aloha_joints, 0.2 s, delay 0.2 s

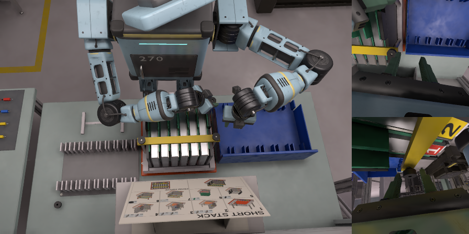R joints 65 -4 -73 105 76 -77 158, 212 201 1038, -33 57 -75, -86 -51 -1, 44. L joints 99 63 -81 127 96 -98 -122, 345 271 1099, 0 0 -100, 11 99 0, 44. Torso joints 513. Base. Camera 717 39 2119, -37 1 -93, 0 100 1
[1.733, 1.091, -1.411, 2.215, 1.677, -1.706, -2.121, 0.40, 1.136, -0.062, -1.268, 1.837, 1.318, -1.336, 2.751, 0.40, 0.513, 0.000, 0.000, 0.000]

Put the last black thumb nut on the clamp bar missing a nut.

[1.731, 1.089, -1.412, 2.213, 1.676, -1.705, -2.121, 0.40, 1.198, -0.026, -1.215, 1.889, 1.389, -1.385, 2.785, 0.40, 0.514, 0.000, 0.000, 0.000]
